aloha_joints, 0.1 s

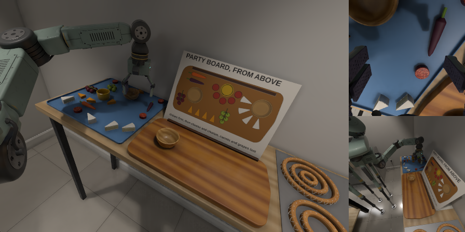R joints -33 105 75 98 72 102 103, 687 -159 88, -1 0 -100, 13 -99 0, 99. Torso joints 584. Base. Camera 83 -346 435, 81 1 -58, 13 -98 16
[-0.567, 1.838, 1.306, 1.708, 1.250, 1.787, 1.802, 0.82, 0.584, 0.000, 0.000, 0.000]

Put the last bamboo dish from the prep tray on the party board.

[-0.591, 1.829, 1.326, 1.604, 1.296, 1.800, 1.912, 0.82, 0.584, 0.000, 0.000, 0.000]
